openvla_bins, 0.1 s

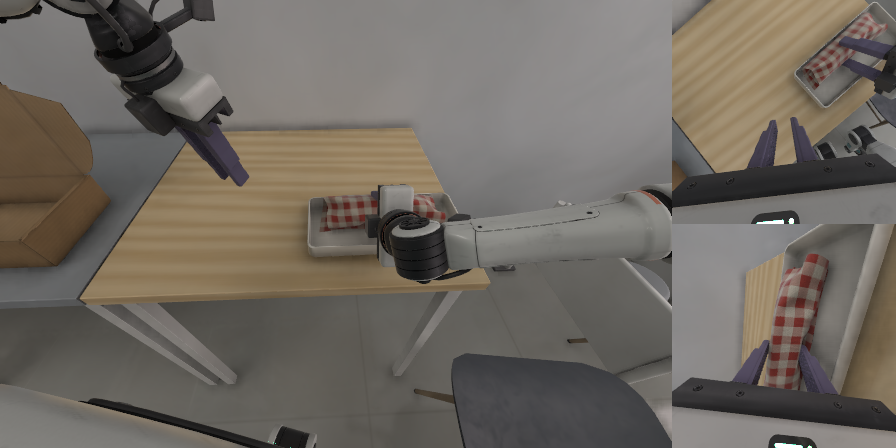R 89 -32 559, -4 -24 97, 2 97 24, 55. L -171 -84 423, 14 47 87, 87 37 -34, 26. Base. Camera 432, 0 -68 -73

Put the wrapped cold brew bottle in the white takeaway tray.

128 128 128 128 128 128 103 128 128 128 128 128 128 51 128 128 128
